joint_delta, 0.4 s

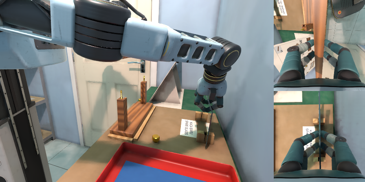R joints 75 13 -78 38 -83 62 -140, 665 -65 121, 19 47 -86, 92 -38 0, 0, tips 18 -5 130, 19 7 131, -19 7 130, -19 -6 130. L joints 84 72 -66 134 -85 97 -139, 376 224 285, 16 -7 -99, -91 37 -17, 17, tips 19 16 131, 19 -17 131, -19 -17 131, -19 16 130. Torso joints 755. Base. Camera 387 -546 328, 4 95 -29, 100 -5 -1

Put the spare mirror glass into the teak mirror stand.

R526524501547499523535500t500527481i500461467m500462468r500538467 L500500500501500500501485t500477490i499537477m501537478r499463473 B500500500
